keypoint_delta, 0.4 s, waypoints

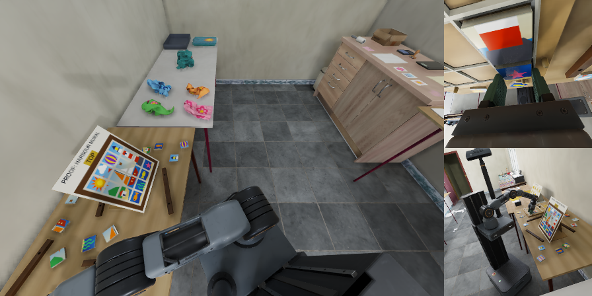R -381 710 -134, 45 89 3, -5 0 100, 48. Base. Camera 753, 0 80 60, 100 0 0

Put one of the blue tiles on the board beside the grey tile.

R500498500500501485499501515 B500500500
